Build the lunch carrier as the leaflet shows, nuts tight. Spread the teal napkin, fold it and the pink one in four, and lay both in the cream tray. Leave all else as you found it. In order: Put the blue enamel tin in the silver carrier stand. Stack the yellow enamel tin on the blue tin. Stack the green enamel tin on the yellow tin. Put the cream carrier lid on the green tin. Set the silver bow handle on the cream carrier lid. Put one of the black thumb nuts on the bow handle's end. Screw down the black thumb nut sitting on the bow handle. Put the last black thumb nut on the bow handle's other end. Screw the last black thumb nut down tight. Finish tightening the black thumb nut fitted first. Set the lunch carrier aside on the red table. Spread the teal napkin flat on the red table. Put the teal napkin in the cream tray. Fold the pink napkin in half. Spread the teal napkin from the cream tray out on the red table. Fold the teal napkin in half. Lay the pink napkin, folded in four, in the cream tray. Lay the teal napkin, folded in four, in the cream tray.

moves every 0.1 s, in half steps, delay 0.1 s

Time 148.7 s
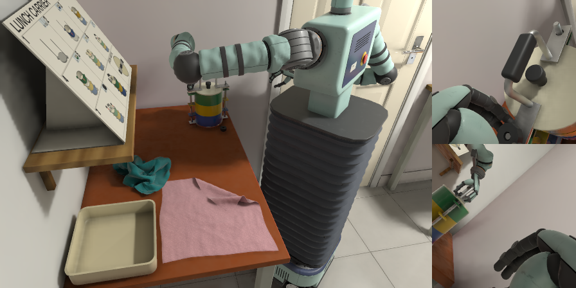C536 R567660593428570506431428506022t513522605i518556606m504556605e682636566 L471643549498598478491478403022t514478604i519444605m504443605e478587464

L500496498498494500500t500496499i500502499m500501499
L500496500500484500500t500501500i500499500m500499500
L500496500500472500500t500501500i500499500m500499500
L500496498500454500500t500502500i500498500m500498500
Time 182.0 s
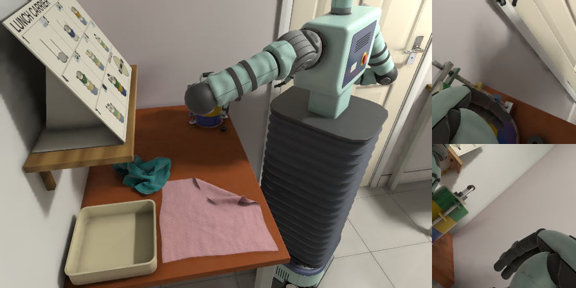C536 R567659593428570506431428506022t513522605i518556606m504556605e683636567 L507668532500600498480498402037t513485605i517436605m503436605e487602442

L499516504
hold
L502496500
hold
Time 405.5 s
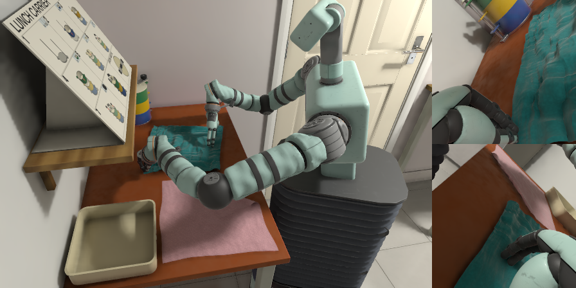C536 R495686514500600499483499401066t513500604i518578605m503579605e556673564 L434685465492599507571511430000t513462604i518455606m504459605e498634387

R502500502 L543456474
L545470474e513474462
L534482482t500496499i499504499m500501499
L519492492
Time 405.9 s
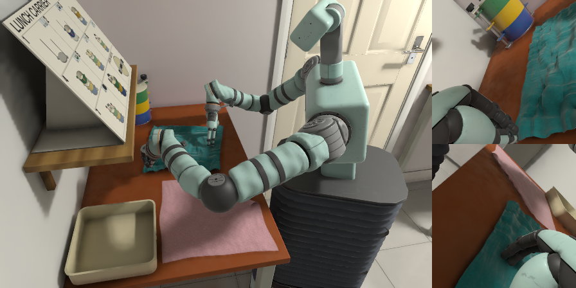C536 R495686514500600499483499401066t512500604i518578605m503579605e556673564 L440676461492599507571511431000t513462604i518455606m504459605e500628379

Lt500496498
Rm500499500 Lt500498499i500502499
hold
L502496502t500497499i500503499
Lt500496499
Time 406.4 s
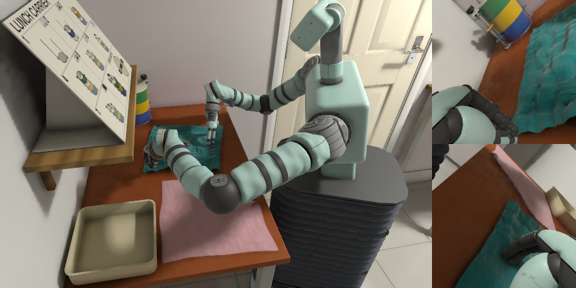C536 R495686514500600499483499401066t512500604i518578605m503579605e556673564 L443676459492599507571511431000t513463605i518455606m504458605e501627377

Rm501500500 L502496502
L502496502
Rt500500501
L502496502
Lt500497499
hold
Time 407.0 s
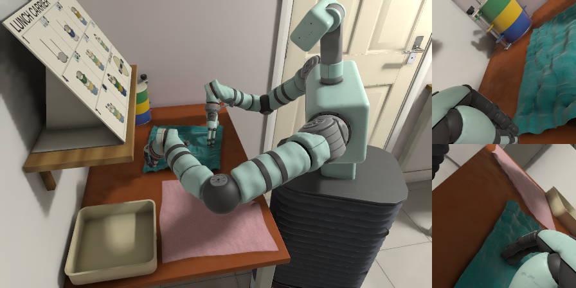C536 R495686514500600499483499401066t512500605i518578605m504579605e556673564 L443675460492599507571511431000t513463605i518455606m504458605e501627377

Rt500501500i500497500m499498500
Rt500506500i500494500m499497500
hold
Rt500507500i500495500m500497500
Rm500497500
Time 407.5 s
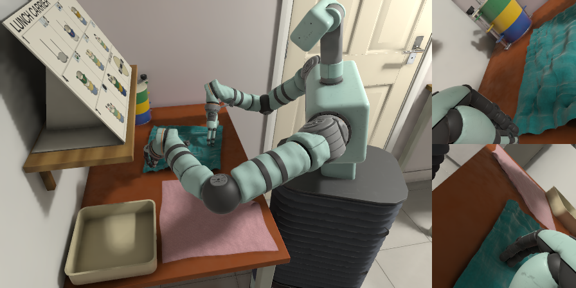C536 R495686514500600499483499401060t512502605i518573605m503576605e556673564 L443675460492599507571511431000t513463605i518456606m504458605e501627377

Rt501504500
R501494496498498500500m500498500 L499498504500502498500t500499499i499501499m500499500
R499482492498496500500t501502500 L494502515498508496500t500509500i500491500m499489501
R496472482498496500500m500498500 L491504523496512497500t500521501i500482501m499478501
R494470469498496500500t500494499i500508500m500505500 L490504530494514497500t500524500i501480500m500475500
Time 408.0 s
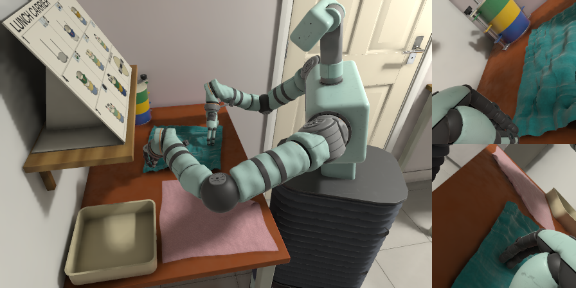C536 R494685513500600499485499401054t513506605i517571605m503573605e555672565 L442676461494600507569509428000t513464605i518454605m504456605e500627379

R490476455e468492472 L489504528494514497500t500520499i500483499
R489488443500498500500e469500460 L491506525498512498500
R488496437t500498500e470502453 L493506521498512500500
R486498437 L493506521498512500500
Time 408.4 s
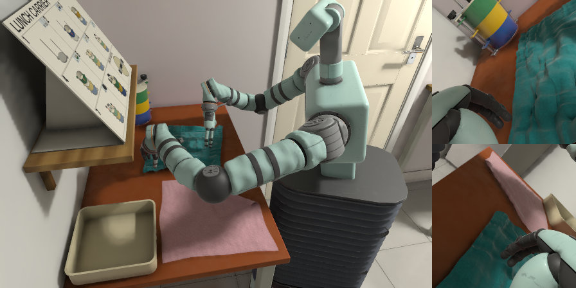C536 R492681504500600498487498401065t513501604i518578605m503578605e549670559 L439678467497600504562505422042t513488604i518434605m504432605e497628387

R486498437 L493506521498510498500
R486498437 L493506521498510498500
R486500441 L493508521500510500500
R490506451 L494512517500508500500
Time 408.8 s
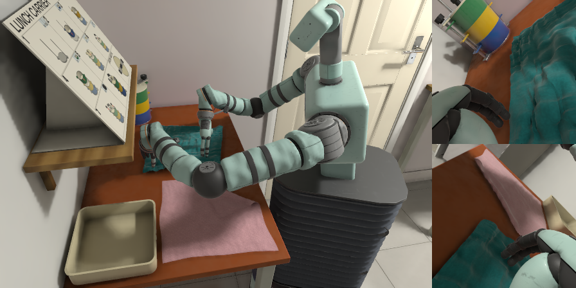C536 R489681491501600499487499401066t513500604i518579605m503578605e543669550 L437680471498600502556503417045t512490604i518432605m504431605e495630393

R493510465 L498514512498506500500
R500514482e499498494 L501516506
R503516496e503500506 L502516502
R502516502 L502516502
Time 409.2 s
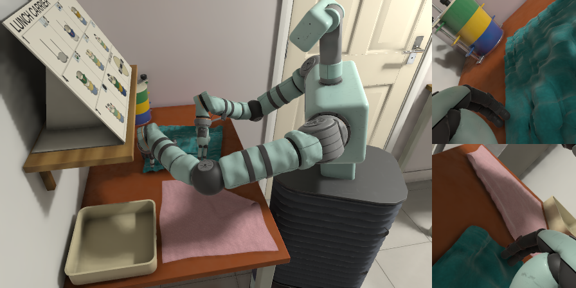C536 R487684481500600498487499401066t513500604i518579605m503578605e541669544 L435684474499600502551502414046t512490604i518432605m504431605e494633397

R502512502 L502512502
hold
R502500502 Lt500500501
hold
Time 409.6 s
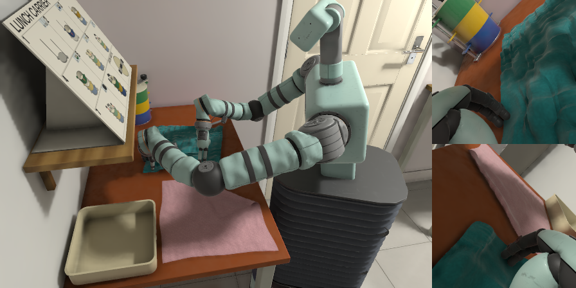C536 R487686481500600498487499401066t513500604i518579605m503578605e542669545 L435686474499600502551502414046t512490604i518432605m504431605e494634398

Rm500501500
R508500501 L502500500
R520500501
R531500502 Lt501501500
R539498503
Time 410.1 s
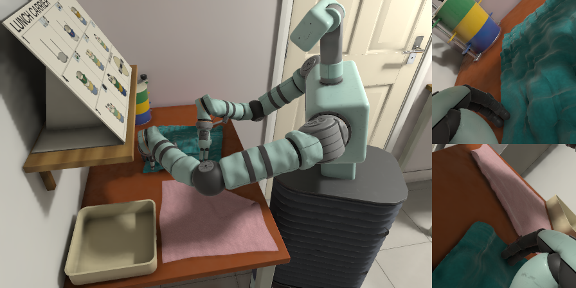C536 R489686481500600499487499401066t512500604i518579605m503579605e543670546 L435686474499600501551502414045t512490605i518432605m504431605e494634398

R543498503
R545500502
R543498503
R543498503t502500500
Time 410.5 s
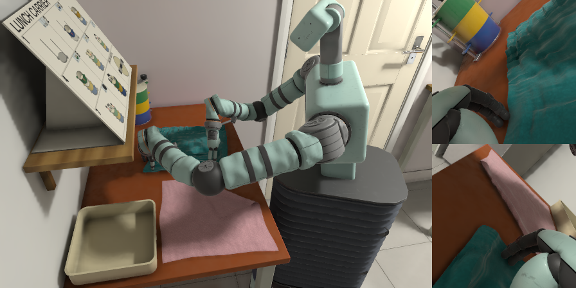C536 R497686482500600499487498401066t511500604i518579605m503579605e547673549 L435686474499600501551502414046t513490605i518432605m504431605e494634398

R543498503e525516509
R543500503t503500500
R541498503
R536498501 Lt499500500
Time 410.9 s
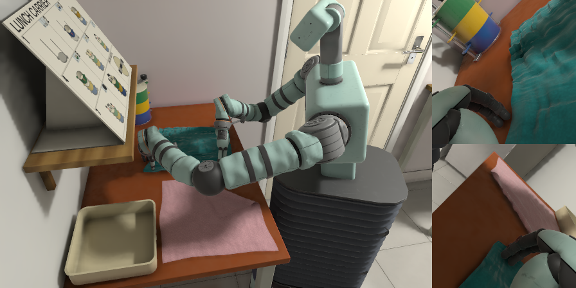C536 R506686482499600498487498401066t511500604i518579605m503579605e552676552 L435686474499600501551502414046t514490605i518432605m504431605e494634398

R526500501t503500501
hold
R504498501
Lt498500499
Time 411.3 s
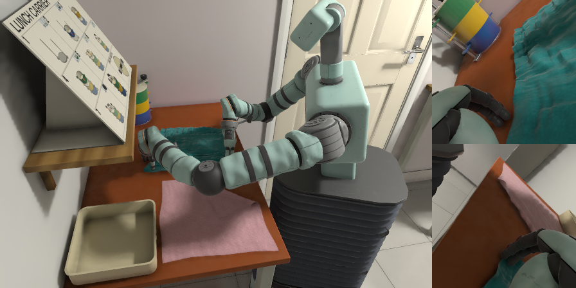C536 R511686482500600498487498401066t512500605i518579605m503579605e554677554 L436686474499600501551502414046t514490605i518432605m504431605e494634398

R502500500t503499500
R502492500 L502492500
R500472502 L502472500t498499500
R495462509498508500500t500500499 L510460499502494500500
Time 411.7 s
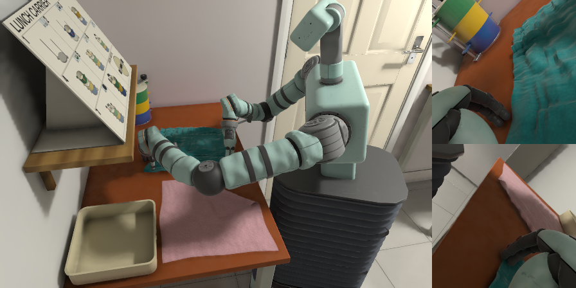C536 R512686483500600499487499401066t514500605i518579605m503579605e554676554 L436686474499600501551502414046t513491604i518432605m504431605e494634398

R483468526500520500500e496490515 L530466498502486500500t500500501
R475480540500530500500t498500499 L544480496500478500500
R471492544500534500500 L548490498500474500500t501500500
R468498548500536502500t499500500 L550496498500474500500
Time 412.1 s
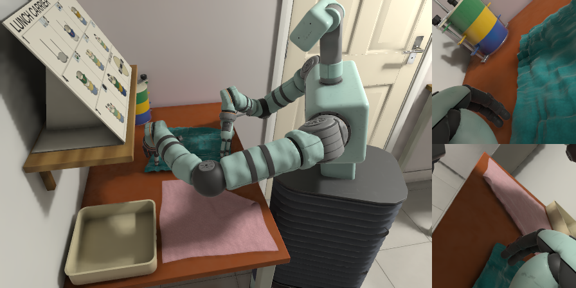C536 R508680487500600498474498404066t514500604i518579605m503579605e553674558 L440680474499600502559502420046t512490605i518432605m504431605e495629393

R470498546500534502500 L548498498500476500500
R483498526500520500500 L530498498500484498500
L510498501
hold
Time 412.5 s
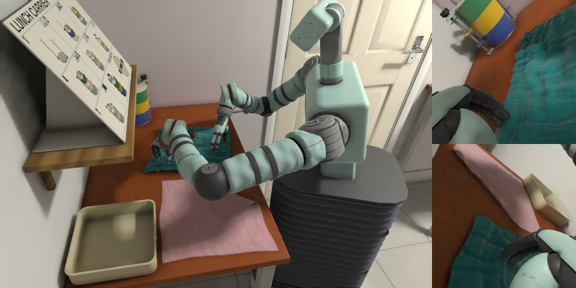C536 R502680496499600498453498412066t513500604i518579605m503579605e555674562 L449680473498600502572503431046t513490604i518432605m504431605e496628389

R500498500500500500500t500499500i500501500 L502496500500500500500t500501500i500498500m500499500
R493496507500506500500t500498500i500502500m500502500 L504496499500496500500t500504500i500495500m500496500
R483496512500512500500 L504498498500490500500
R467498522500520500500 L504498498500484500500
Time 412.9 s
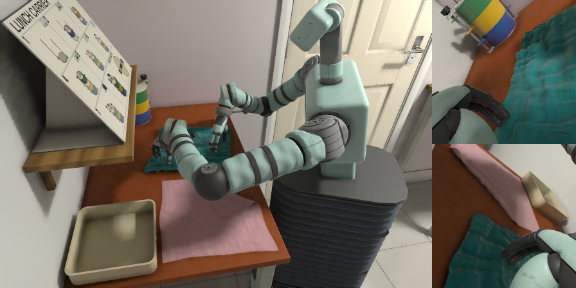C536 R501680497500600498451498413067t513499604i518579605m503579605e555674562 L449680473499600502573502432048t513491604i518430605m504430605e496628389

R452498532500528500500 L504498498500480500500
R444498537500532502500e491498493 L504498498500476502500
R442498538500534502500e491498489 L506498497500474500500
R440498538500536502500e487494490 L505498495500474500500
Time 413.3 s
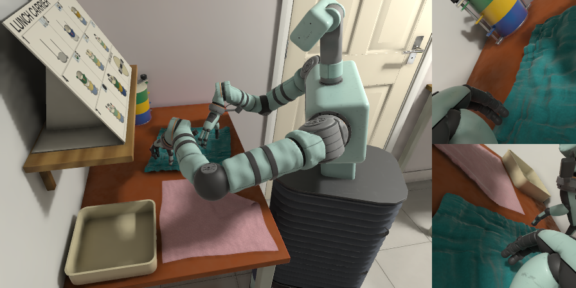C536 R491680503499600498435498424070t513498604i518580605m503581605e554673562 L450680473498600502582503443054t513494604i518427605m504428605e496629389

R440498538500536502500e483492490 L505496495500474500500
R441498540502534502500e481492490 L505498495500474500500
R441498540502534502500 L504498498498472500500
R438498538500536502500 L504498498498472500500
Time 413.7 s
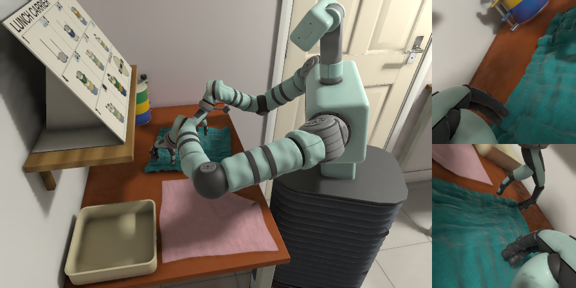C536 R477680511499600498418498443070t513498604i518580605m503581605e551671560 L450680472498600501592502461054t513494604i518427605m504428605e495629391

R438496538500536502500 L505498495500474500500
R442496538500536502500 L505498495500476500500
R446498535502534502500 L505498495500476500500
R455504528502526502500 L504504498500480500500
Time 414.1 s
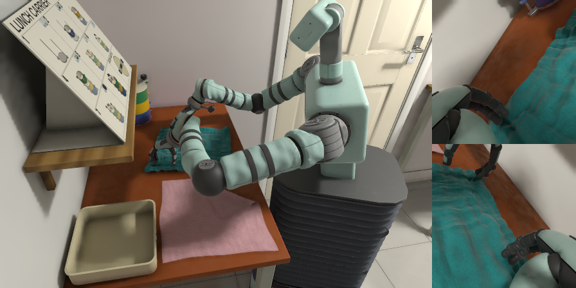C536 R463681520499600499406498467070t513498604i518580605m503581605e545668558 L451681471498600501598502480054t513494604i518427605m504428605e495629394

R468510520500518502500 L504512499500486500500
R485514510500510502500 L504516499498492500500
R496516502 L504516499
R502516500 L502516500
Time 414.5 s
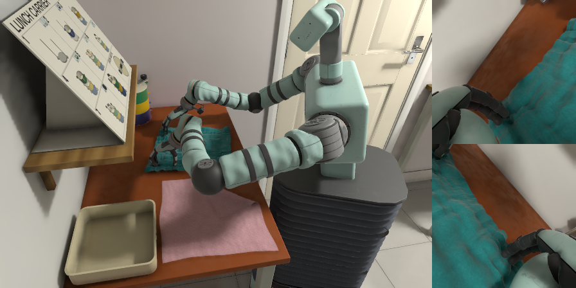C536 R455683524498600499402498481070t513498604i518580605m503581605e543666556 L451683471498600500600502492054t513494604i518427605m504428605e494631396

R502514500 L502516500
R502508500500502500500 L502510498
R504502499
R502500500500500500500
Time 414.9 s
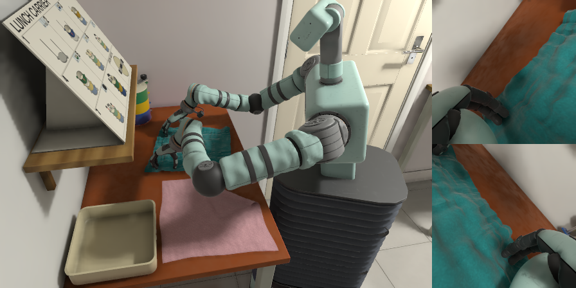C536 R455686524498600500402498482070t513498604i518580605m503581605e544667556 L451686471498600500600502492054t513494604i518427605m504428605e495633396

hold
R502500502
R502500512t500500501 Lt500501501
R502500528
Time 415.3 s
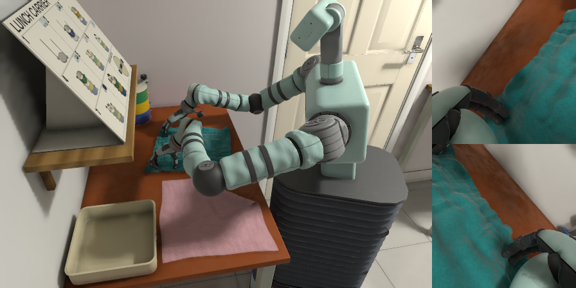C536 R455686525498600500402498482070t513498604i518580605m503581605e543667556 L451686470498600500600502492054t513494604i518427605m504428605e495633396

R503498538
R502500544t499501500 Lt499501500
R502500546t498502500
R502500546t498501500i500498500m500499500
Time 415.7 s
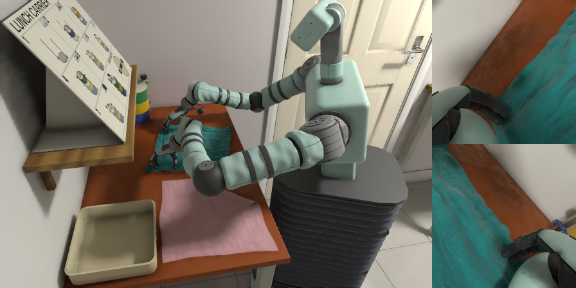C536 R455686532498600499402498482071t515497605i518580605m503581605e545666559 L451686470499600500600501492054t513494605i518427605m504428605e495633396

R502500548t497506501i500495501m500497501 L502502500
R502500546t497507501i500494501m500496500 Lt498501500
R502500544t496506500
R501502540t495502500i500499500m500499500 Lt497501500
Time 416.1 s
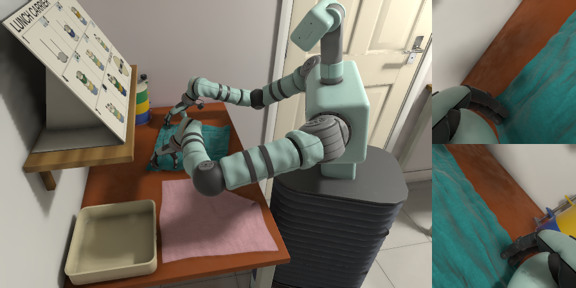C536 R455686541498600499402498482064t518501605i518577606m503579606e546665564 L451686471499600500600501492054t514494605i518427605m504428605e494633397

R502502528
R502502514i500500499m500499500 Lt494500500
Rt492497500 Lt493499500
Ri500501500 Lt492499499
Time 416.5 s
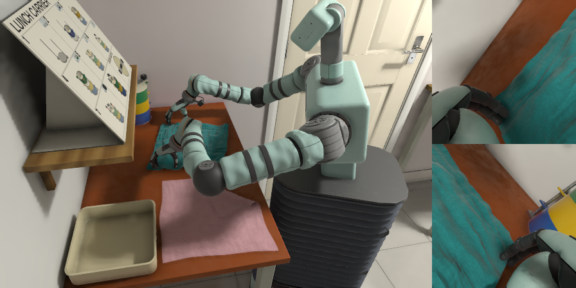C536 R455686546498600499402498483059t521505606i518575606m503577605e547664566 L451686471499600500600501492055t516495605i518427605m504428605e494633397

Rt492497499i500501500 Lt492501499i500498500m500497500
R502488504t491496499i500502500m500501500 L502488498t491502499
R504472503t491493499i500504500m500504500 L504472498t491502499
R525464487t496493499i500507500m500506500 L526464499t499501500
R553468469m500506500 L554468499t503500501
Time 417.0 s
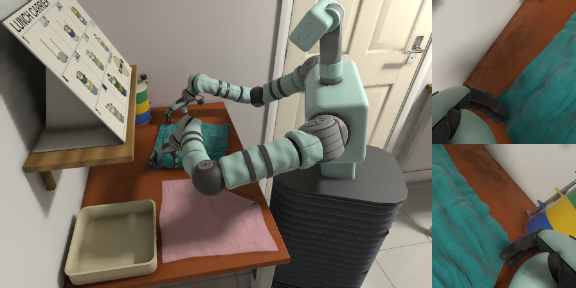C536 R455684547499600499402498482064t514501605i518577606m503577605e547663567 L451684471498600500600502492059t509496604i518426605m504425605e494632396

R573480458 L574480499t504500501e501488492
R583492453e540534499 L583492500t503500500e499494496
R584500449 L587498501t502500500e500500502
R584502449 L587500501e499504506
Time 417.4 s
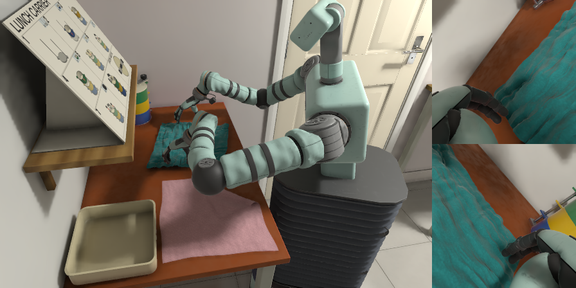C536 R469680539497600500402497482074t512496604i518583606m503583605e555669568 L466680471497600500600503492059t512497605i518425605m504425605e495629394

R582500449 L585500501e498504512
R577500454 L581500502e496504517
R560506464 L561506502e496508517
R539516477 L538516501e500514512
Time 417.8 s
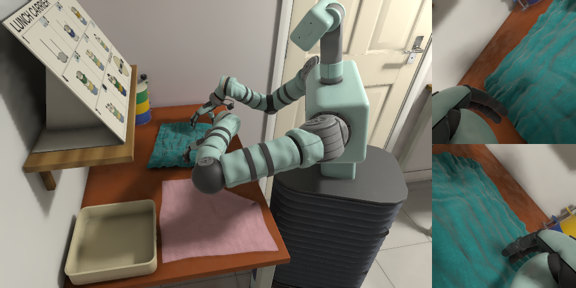C536 R487680528497600500402497482074t512496604i518583606m503583605e563675568 L484680471497600500600503492059t512497605i518425605m504425605e494630396

R519520488 L520520501e501516506
R507518495 L508518499
R504516498 L504518498
R502514498 L502514500
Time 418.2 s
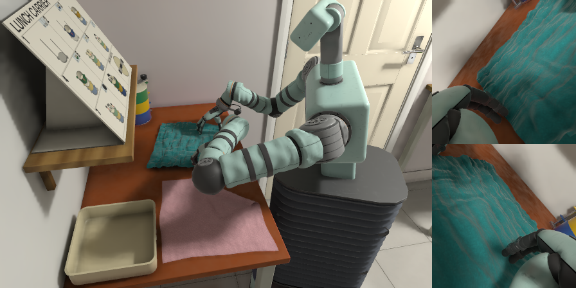C536 R492685525498600500402498482074t512496604i518583606m503583605e568678567 L489685471498600500600502492059t513497605i518425605m504425605e494632398

R502508500 L502508500
hold
hold
hold
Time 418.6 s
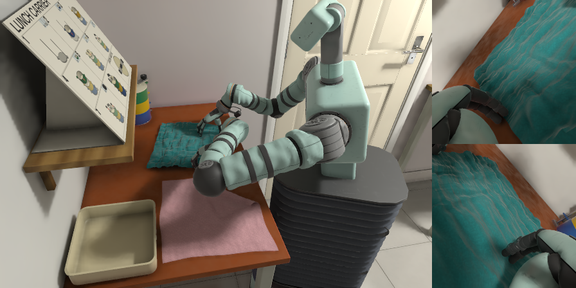C536 R492686525498600500402498482075t512496604i518583606m503583605e569679567 L489686471498600500600502492059t513496604i518425605m504425605e495634397

R500500514
R500500530
R501498540
R502498544
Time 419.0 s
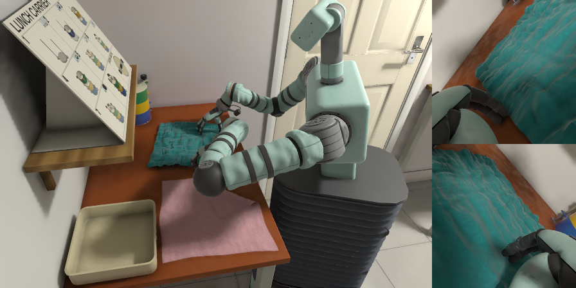C536 R492687529498600500402498482075t513495604i518583606m503583605e570678568 L489687471498600500600502492059t513496604i518425605m504425605e495634397

R502500546
R502500546t500500501
R502498546
R502498544
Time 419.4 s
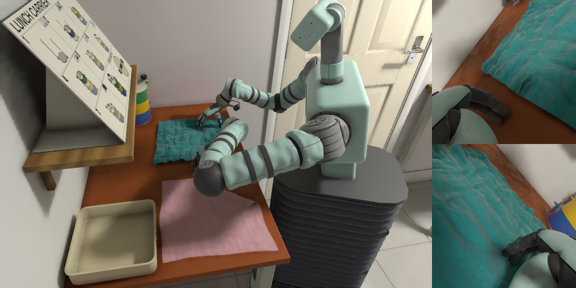C536 R492687538498600499402498482076t513495604i518583606m503584605e574676574 L489687471498600500600502492059t513496604i518425605m504425605e495634397

R501500540t499501500
R501500536t499503500i500499500m500499500
R501500520t499507502i500496501m500497501 Lt501500500
Rt499509502i500495501m500496500
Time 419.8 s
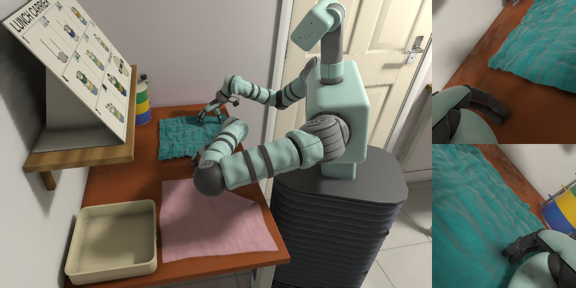C536 R492686547498600499402498482075t514495605i518582606m503583605e577674578 L489687471498600500600502492059t512496604i518425605m504425605e495634397

hold
Ri500497500
hold
R500494500 L502496500t501503500i500498500m500498500
R500482500t500501500i500503500m500502500 L502484500
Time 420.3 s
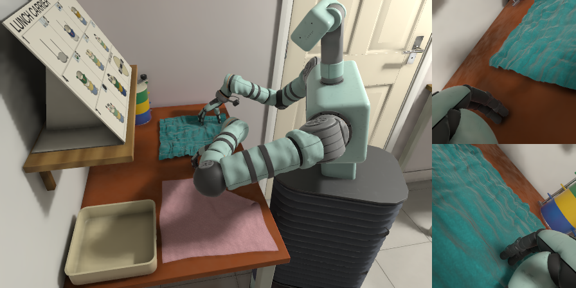C536 R492686548499600500402499482068t513498606i518577606m503580605e577673578 L489687471498600500600502492059t513496604i518425605m504425605e495634397

R502468500t500495499i500507499m500505500e488494504 L502468500t500503500
R504456499t500492498i500508499m500505500 L502454500t499501500
R502454498m500504500 L502454500
R502462500 L502462498
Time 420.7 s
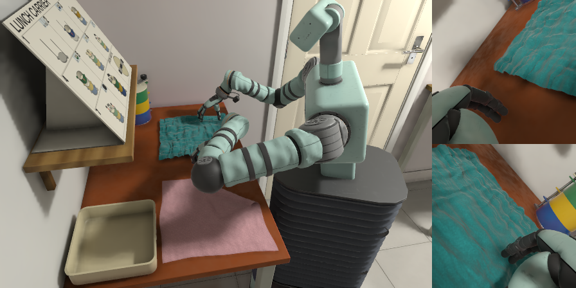C536 R492681548498600500402498482073t513497605i518583606m503583605e575671579 L489681471498600500600502492063t513499604i518424605m504423605e494630398

R502476500 L502476498
R502488498 L502488500
hold
hold
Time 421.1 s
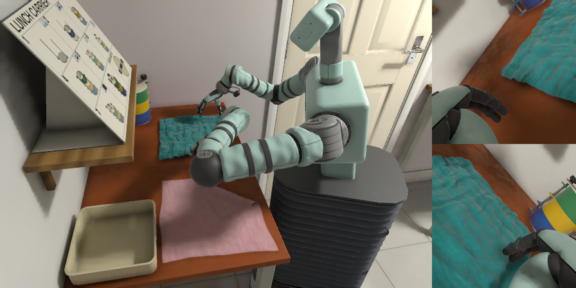C536 R492676548498600500402498482079t513494604i518586605m503585605e572668581 L489676471498600500600502492063t512499604i518424605m504423605e493626398

hold
hold
L502498498
L501500496
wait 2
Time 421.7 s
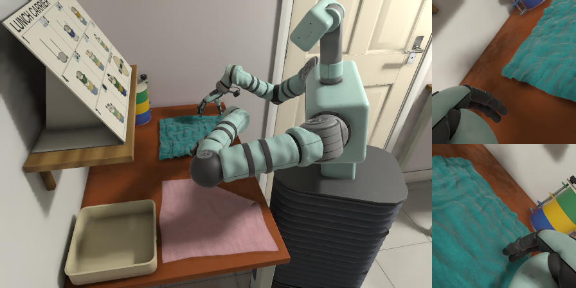C536 R492676548498600500402498482079t513494604i518586605m503585605e572668581 L489676471498600500600502492063t512499604i518424605m504423605e493626397

hold
R499500504500498500500 L504500516
R495504511500496500500 L507504537500502500500
R490510519500496500500 L510508561502506500500
R489514526500494500500 L512510577502508502500
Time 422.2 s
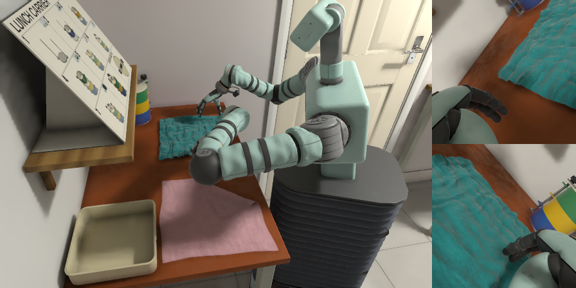C536 R491676549498600500402498480079t513494604i518586605m503585605e573669581 L489677475498600500600502491063t512499604i518424605m504423605e492627402

R487514528500492498500 L515512587500508502500
R487514528500492498500 L515514587500508500500
R491516521502494500500 L513516569502506500500
R494520513502496500500 L508518547502504500500
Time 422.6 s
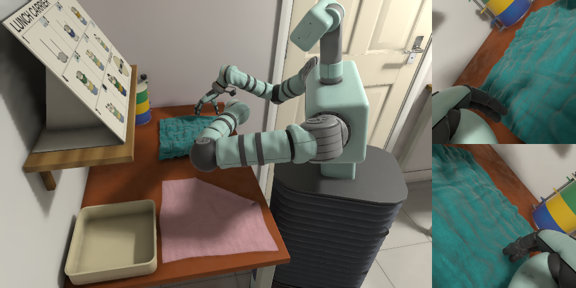C536 R488680554499600499403499476079t513494604i518586605m503585605e573668582 L491680491498600500599502486063t512499604i518424605m504423605e492631419

R499520504 L505518524
R500518500e504514485 L503516506502502502500
R502514498 L504514499
R501512496 L502512498
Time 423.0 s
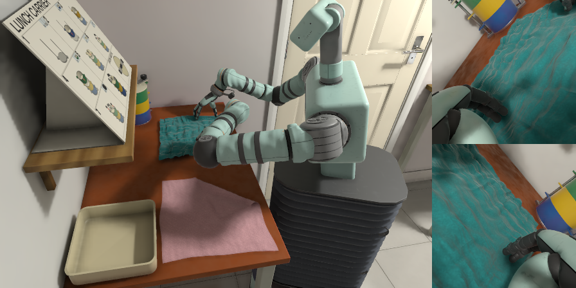C536 R487685557500600500404500473079t513494604i518586605m503585605e574670580 L492685500498600500599502484063t512499604i518424605m504423605e493635425

L502508498
R502502498
hold
Lt501499500
